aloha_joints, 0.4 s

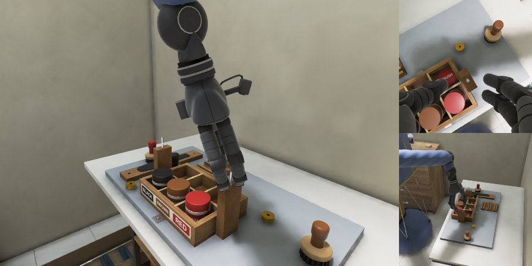R joints 124 42 -126 121 -71 -3 -75, 728 -283 175, 28 -14 -95, -51 -86 -3, 58, tips 0 -41 177, 15 39 178, -15 40 178. Torso joints 535. Base. Camera 445 -565 376, 58 75 -31, 80 -60 3
[2.161, 0.736, -2.191, 2.114, -1.240, -0.058, -1.311, 0.38, 0.000, -0.041, 0.177, 0.015, 0.039, 0.178, -0.015, 0.040, 0.178, 0.535, 0.000, 0.000, 0.000]

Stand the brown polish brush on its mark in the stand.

[2.104, 0.875, -2.205, 2.034, -1.180, -0.229, -1.672, 0.39, 0.000, -0.041, 0.177, 0.015, 0.039, 0.178, -0.015, 0.040, 0.178, 0.534, 0.000, 0.000, 0.000]
